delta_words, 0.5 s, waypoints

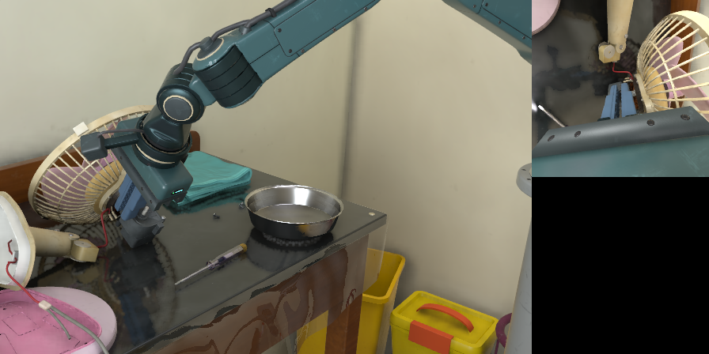R -171 353 810, -40 82 41, -60 -57 56, 6. Camera 426, 1 35 94, 100 -4 0

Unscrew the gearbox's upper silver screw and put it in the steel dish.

R up 2 away 2 tipnear 8 cw 17 tipleft 9 open 1
